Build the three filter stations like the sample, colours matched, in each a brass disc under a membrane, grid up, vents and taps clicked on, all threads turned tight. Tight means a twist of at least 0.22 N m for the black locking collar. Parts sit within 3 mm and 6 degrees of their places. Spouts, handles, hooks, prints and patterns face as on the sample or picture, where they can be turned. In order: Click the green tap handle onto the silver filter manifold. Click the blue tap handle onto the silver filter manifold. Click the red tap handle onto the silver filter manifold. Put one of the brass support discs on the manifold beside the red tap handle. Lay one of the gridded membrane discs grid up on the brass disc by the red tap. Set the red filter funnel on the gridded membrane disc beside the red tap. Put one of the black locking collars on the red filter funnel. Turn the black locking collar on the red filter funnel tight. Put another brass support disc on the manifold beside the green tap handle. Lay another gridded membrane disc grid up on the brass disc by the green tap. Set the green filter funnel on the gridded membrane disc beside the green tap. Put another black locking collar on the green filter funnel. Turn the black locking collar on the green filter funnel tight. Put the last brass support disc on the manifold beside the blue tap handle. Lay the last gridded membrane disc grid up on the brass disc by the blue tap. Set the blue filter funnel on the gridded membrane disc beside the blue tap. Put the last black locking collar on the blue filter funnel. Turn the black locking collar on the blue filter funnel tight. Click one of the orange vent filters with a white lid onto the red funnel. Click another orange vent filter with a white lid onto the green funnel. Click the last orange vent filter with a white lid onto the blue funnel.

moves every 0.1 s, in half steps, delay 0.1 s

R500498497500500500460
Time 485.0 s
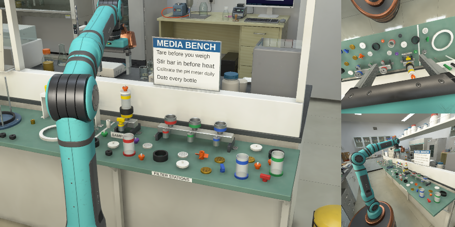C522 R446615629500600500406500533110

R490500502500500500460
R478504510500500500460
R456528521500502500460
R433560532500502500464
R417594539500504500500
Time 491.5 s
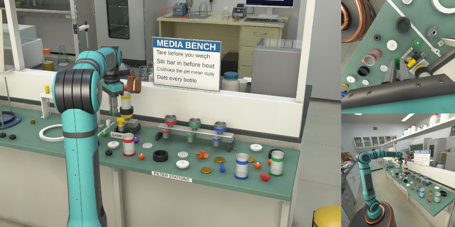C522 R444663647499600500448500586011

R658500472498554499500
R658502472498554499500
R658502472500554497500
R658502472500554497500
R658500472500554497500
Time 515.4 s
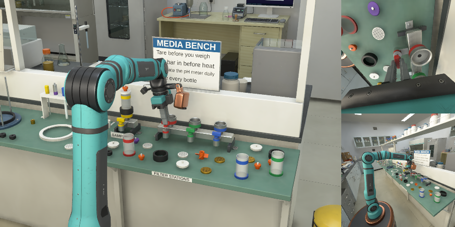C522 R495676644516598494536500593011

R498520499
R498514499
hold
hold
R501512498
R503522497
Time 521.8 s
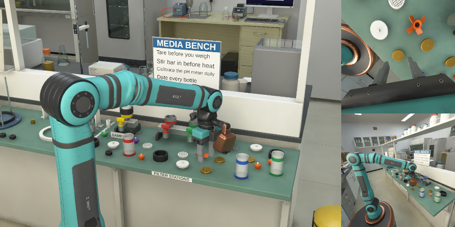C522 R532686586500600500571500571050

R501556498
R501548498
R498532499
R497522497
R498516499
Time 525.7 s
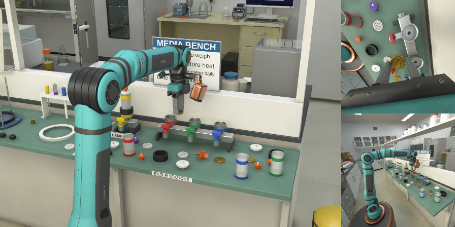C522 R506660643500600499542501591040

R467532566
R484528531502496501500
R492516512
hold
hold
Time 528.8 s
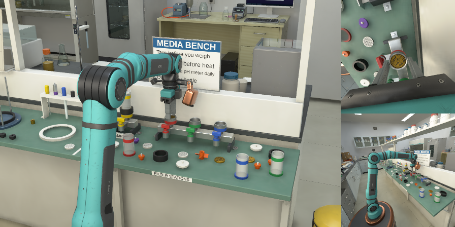C522 R499673658500600500536500593050

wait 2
R498476499
R494454495500498500500
R474444478
R448456456501494498500
R420484434500492500500
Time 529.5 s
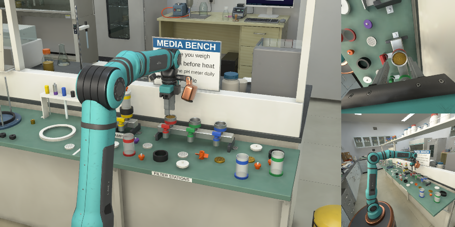C522 R497667656500600500535500594050

R400508420500488500500
R396530419500486500500
R406542425500488500500
R433546446500490500500
R462546468
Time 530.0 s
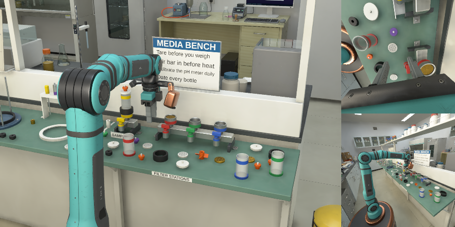C522 R478671641500600500527500596050

R483532486
hold
hold
hold
hold
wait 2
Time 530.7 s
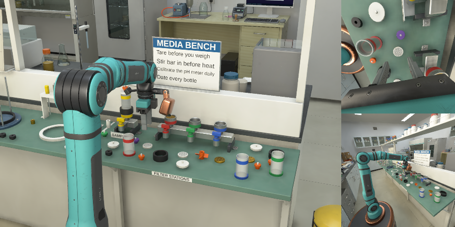C522 R475676638500600500526500597050

hold
R500542500
R500582500
R500602500
R500588497
R500560497
R500542497
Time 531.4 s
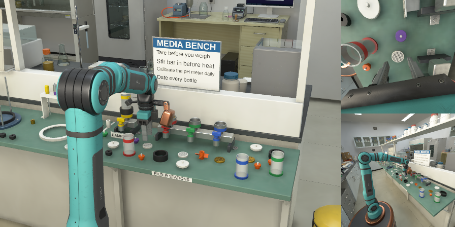C522 R475690639500600500526500597050

R500532497
R500526497
R500518497
hold
hold
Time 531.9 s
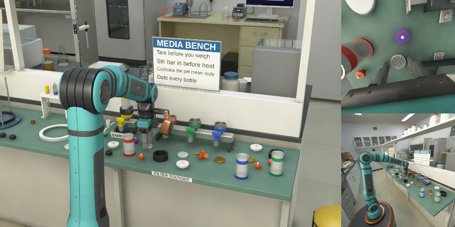C522 R475698638500600500526500597050

hold
R498498499500500500488
hold
hold
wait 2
R501498498500500500496
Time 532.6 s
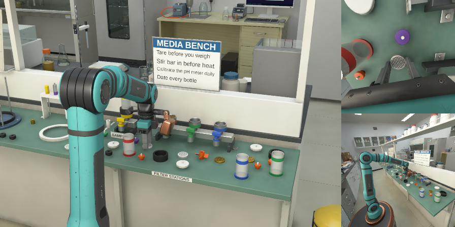C522 R475698638500600500526500597040

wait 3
R498466499
R498432499
R500388500
R506366502
R520364514500502500500
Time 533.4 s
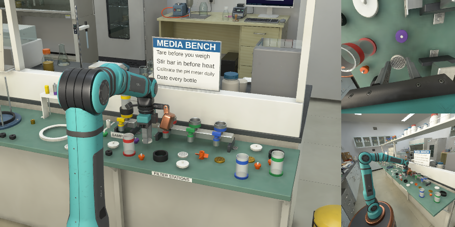C522 R475690638500600500526500597040

R538380527500506500500
R566410549500510500500
R589434568500512500500
R603456577500512500500
R603470577500512500500
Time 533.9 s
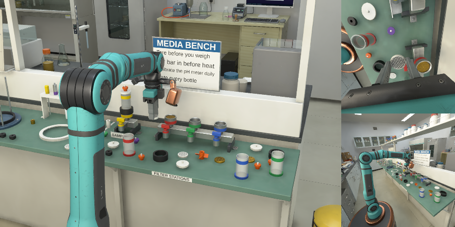C522 R484666645500600500530500595040

R580492560
R553510540500506500500
R526516519
hold
hold
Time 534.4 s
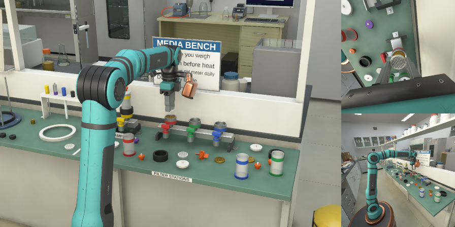C522 R499665658500600500535501593040

hold
hold
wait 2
R498514499
R498528499
R498534499
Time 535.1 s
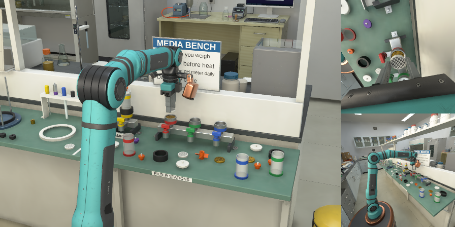C522 R500667658500600500536500593040

R498530499
R500522497
R500520497
hold
hold
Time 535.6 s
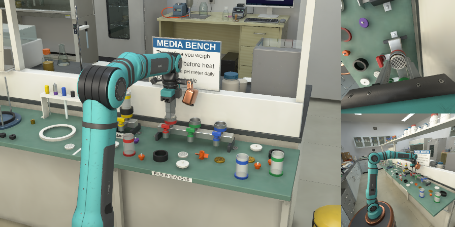C522 R500673658500600500536500593040

hold
R498500499500500500510
hold
hold
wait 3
R498474499500500500504
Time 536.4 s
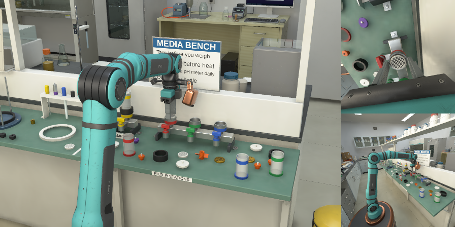C522 R500673658500600500536500593050

R492448494
R470436474500496500500
R438444450500494500500
R406468422500490500500
R385490407500486500500
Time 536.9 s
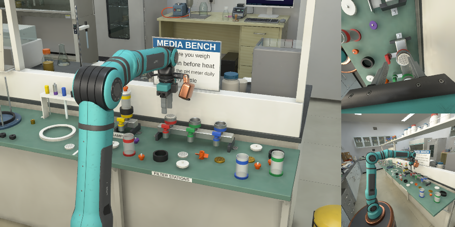C522 R494664653500600500534500594054

R374506398500484500500
R371516398500482500500
R374522398500482500500
R380530403500482500500
R406536422500484503500
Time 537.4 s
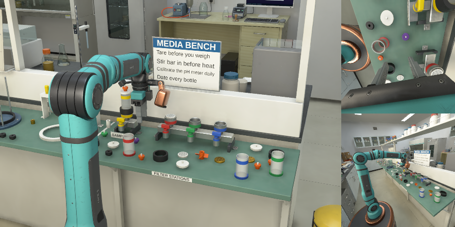C522 R468667632501600500522500597054

R435538444500488503500
R467528471
R485514487
hold
hold
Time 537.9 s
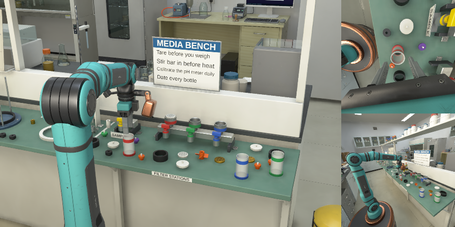C522 R457673623500600500516500599054

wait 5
R501524498
R501548498
R500558497
R500550497
R500534497
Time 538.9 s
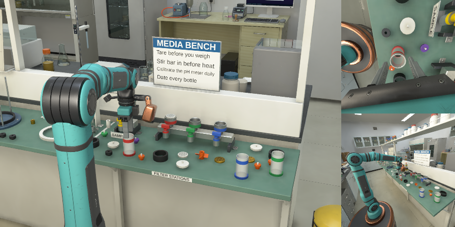C522 R457679623500600500516500599054

R500524497
R500518500
R500514500
R501510498
R500504497
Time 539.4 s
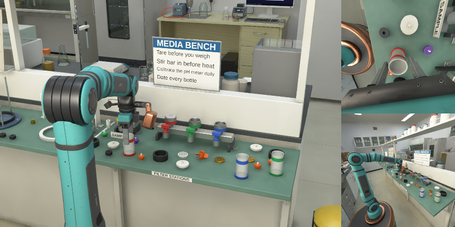C522 R457685623500600500516500599054

hold
hold
hold
R500498497500500500486
hold
hold
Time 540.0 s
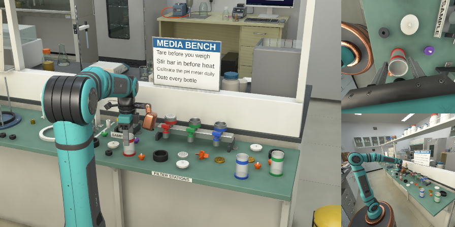C522 R457686623500600500516500599048

hold
hold
R500498500500500500495
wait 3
R500462497500500500506
R500424497
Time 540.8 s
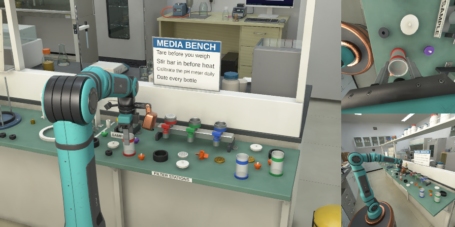C522 R457686623500600500516500599043

R503382500
R510364506500502500500
R536368528500506500500
R565382550500512500500
R595410576500516500500
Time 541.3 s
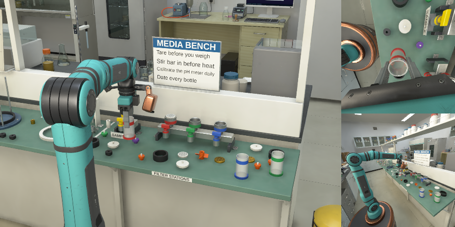C522 R459664625500600500517500599043

R615432590500518500500
R626450599500518500500
R630460603501518498500
R629474602501516498500
R621488595501514498500
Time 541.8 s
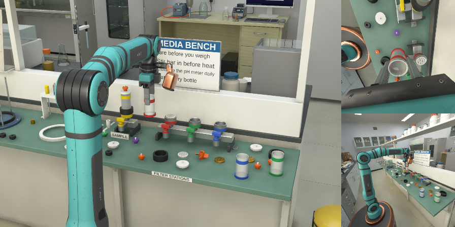C522 R481650643499600500529500596043

R592512571500510500500
R562528545501508498500
R528526519
R510514506
hold
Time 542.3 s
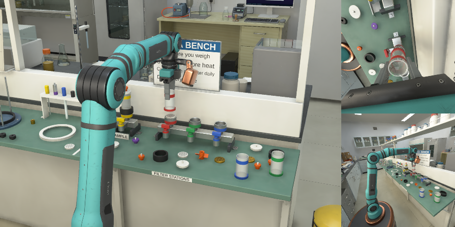C522 R499652658500600500536500593043

hold
hold
hold
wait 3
R500512497
R500526497
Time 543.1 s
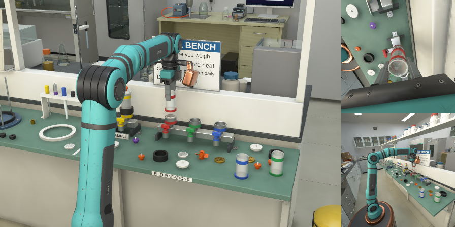C522 R499652658500600500536500593043

R500532497
R498526499
R497520497
R498518499
R500512497
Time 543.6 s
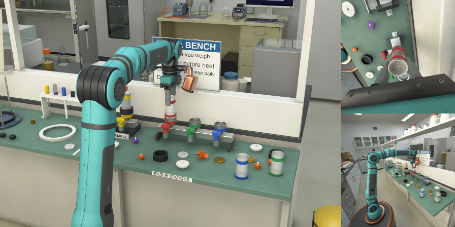C522 R499658658500600500536500593043

hold
hold
R500502497498500499511
hold
R498500499
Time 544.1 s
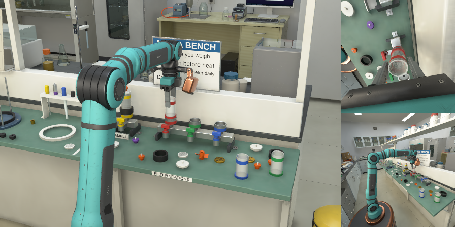C522 R499660658500600500536500593054

hold
hold
hold
R500464497500500500514
R500428497
R497390497
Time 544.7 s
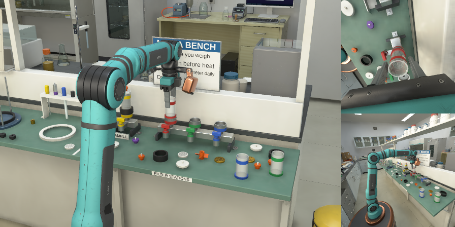C522 R499659658500600500536500593060

R487380497500498500500
R460406492500494500500
R427444487500488500500
R391494480500482500500
R368532476500478500500
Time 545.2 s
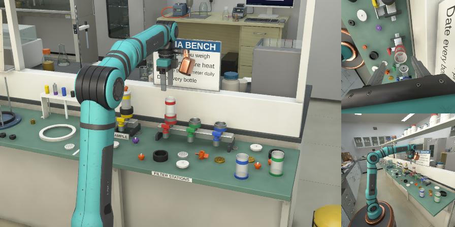C522 R494639657500600500533500594068

R356558475499476502500
R352570473500476503500
R353574475500474503500
R355574473502474501500
R355574473500474500500
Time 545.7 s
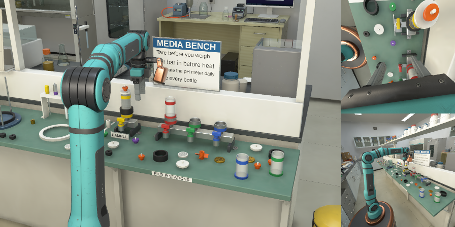C522 R465650652500600500517500599068

R355574473500474500500
R353576475500472500500
R356578475500472503500
R362582474500472503500
R375588477500476503500
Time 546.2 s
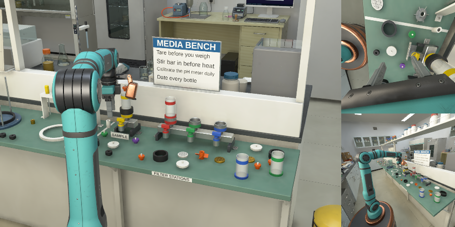C522 R435666647501600500497500600068

R405582482502482501500
R438570489502488501500
R471544494
hold
R498504496
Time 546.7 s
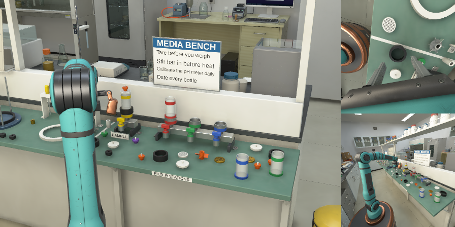C522 R416682644501600500485500599068

R500498497
hold
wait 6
R503496497
hold
hold
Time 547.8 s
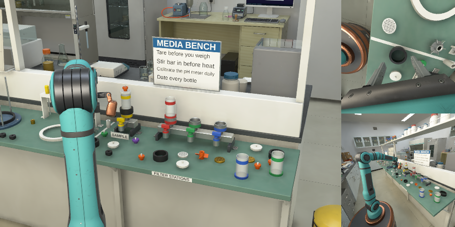C522 R416683643500600500484500599068

R501498498
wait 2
R501522498
R501544498
R501556498
R501548498
R501532498500500500500
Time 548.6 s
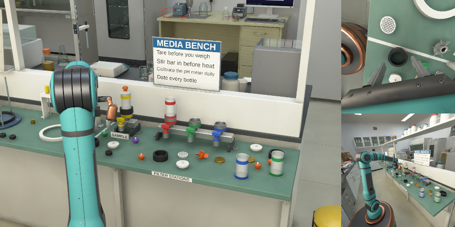C522 R416689644500600500484500599068

R501522498
R501516498
R501514496
R501508496
hold
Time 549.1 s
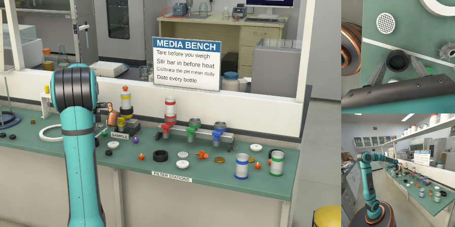C522 R416695644500600500484500599068

hold
R501498498
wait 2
R501498498500500500460
R501498498500500500460
R501496498500500500460
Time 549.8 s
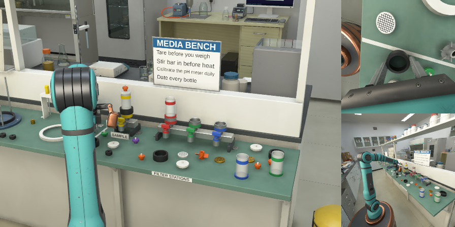C522 R416696643500600500484500599059

R501496498500500500490
R501496498500500500490
R500498497500500500490
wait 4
R501464498
R501428498
R504386498
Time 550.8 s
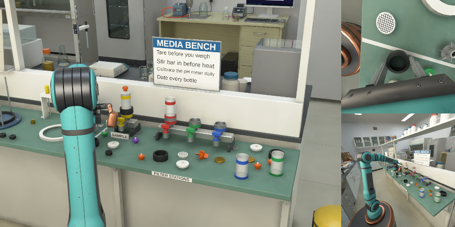C522 R416695643500600500484500599059

R511366499
R536364504
R566374509
R600394515500498500500
R623408519
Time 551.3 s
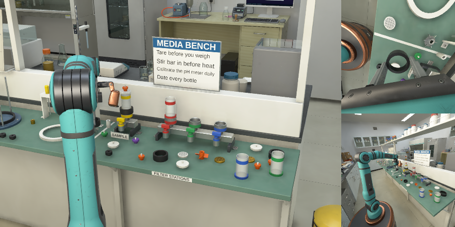C522 R420670644500600500484500599059

R638422520500498500500
R645432521500498500500
R649438522
R652438522500496497500
R652438522500496497500
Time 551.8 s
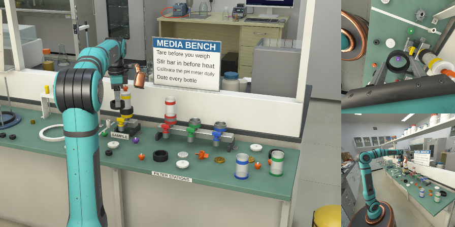C522 R448653649499600500483500599059

R651438523501494498500
R651440523
R649442522501494498500
R645452521500494497500
R633466519498494499500
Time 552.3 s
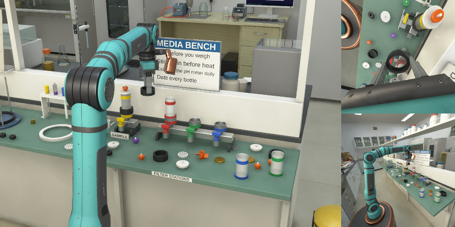C522 R479641655499600500480500598059

R600494515500494500500
R565516510
R529520503501498498500
R511510499
hold
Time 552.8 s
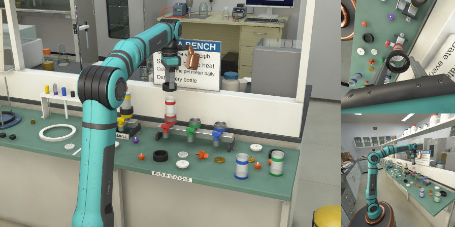C522 R499639658499600500476500597059

hold
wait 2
R498498499
R497500500
R496500499
hold
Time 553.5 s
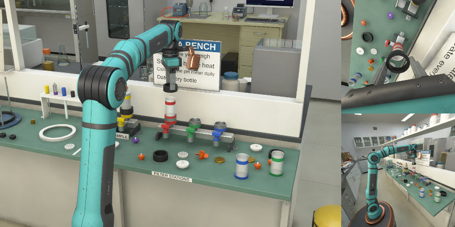C522 R500640658500600500476500597059

hold
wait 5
R500522497
R500546497
R500562497
R500558497
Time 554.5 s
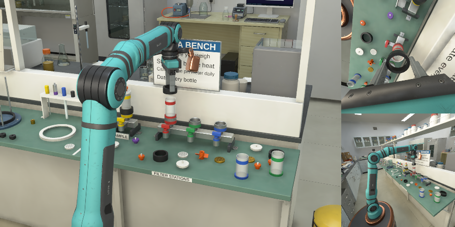C522 R499643658500600500476500597059

R500546497
R500538497
R498534499
R498538499
R498546499
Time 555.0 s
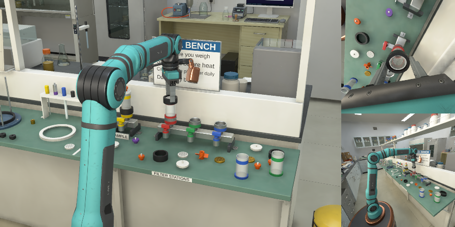C522 R500654658500600500476500597059

R500556497
R500558497
R500552497
R498540499
R498530499
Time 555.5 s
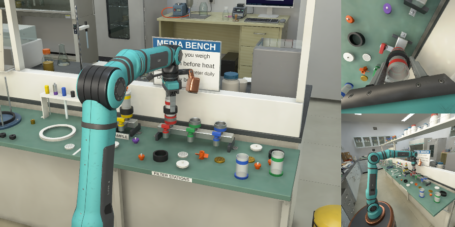C522 R500665658500600500476500597059

R498524499
R498518499
R500512497
hold
hold
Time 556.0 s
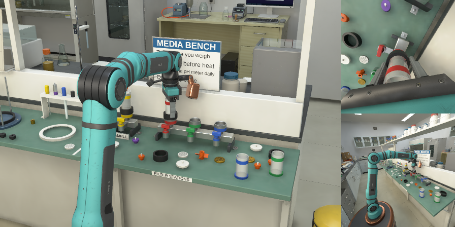C522 R499671658500600500476500597059

R500502497500546500500
R500502497500590500500
R500502497500628500500
R498502499500638500500
R498502499500642500500
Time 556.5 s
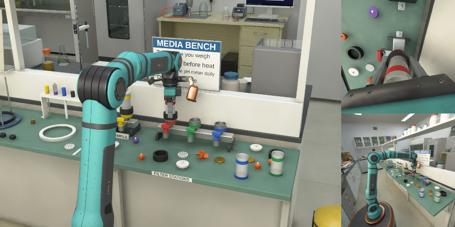C522 R499671658500600500515500599059

R498502499500642500500
R498502499500642500500
R498502499500640500500
R500502500500612500500
R500502500500568500500
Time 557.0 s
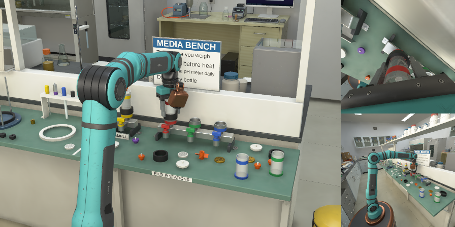C522 R499671658500600500592500539059

R500502500500530500500
hold
hold
hold
R500502500500454500510
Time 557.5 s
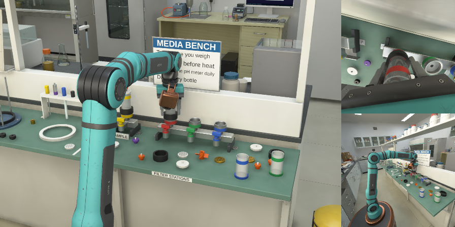C522 R499671658500600500600500509059

R500500500500408500509
R500500500500372500500
R500496497500362500500
R500494497500360500500
R500494497500360500500
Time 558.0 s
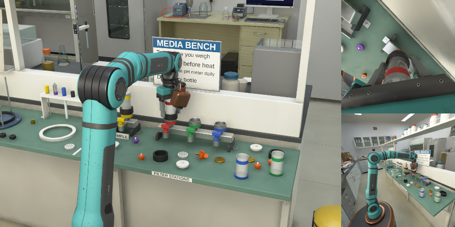C522 R499671658500600500577500564068

R498494499500360500500
R498496499500360500500
R498496499500388500500
R498496499500432500500
hold
